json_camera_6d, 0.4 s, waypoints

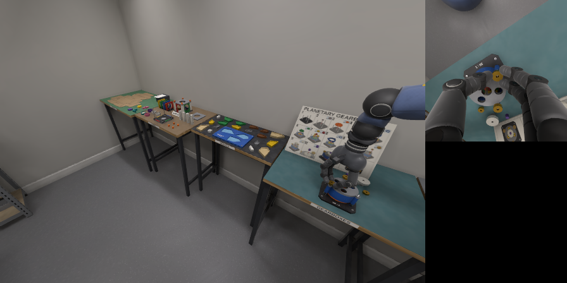R 527 174 662, 0 83 55, -28 -53 80, 12, tips 0 -19 177, 15 16 178, -15 16 178. Base. Camera 614, -1 -83 -56
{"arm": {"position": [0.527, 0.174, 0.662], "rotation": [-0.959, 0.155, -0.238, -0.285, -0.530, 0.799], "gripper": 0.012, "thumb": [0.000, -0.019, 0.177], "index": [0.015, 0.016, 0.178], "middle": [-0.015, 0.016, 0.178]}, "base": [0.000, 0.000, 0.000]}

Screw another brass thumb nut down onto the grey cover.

{"arm": {"position": [0.525, 0.174, 0.664], "rotation": [-0.899, -0.242, 0.365, 0.438, -0.496, 0.750], "gripper": 0.000, "thumb": [0.000, -0.008, 0.173], "index": [0.015, 0.011, 0.176], "middle": [-0.015, 0.010, 0.176]}, "base": [0.000, 0.000, 0.000]}
